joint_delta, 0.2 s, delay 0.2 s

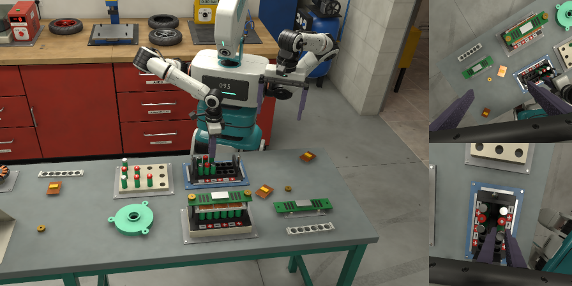R joints 123 11 -111 110 -62 68 -25, 344 -1 100, 0 0 -100, -93 -38 0, 20. L joints 155 28 -133 70 141 -107 28, 437 251 395, 0 0 -100, 0 -100 0, 128. Torso joints 336. Base. Camera 1633 279 1094, -80 -17 -58, -23 97 4

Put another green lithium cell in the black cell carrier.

R489495490503485487507492 B500500500
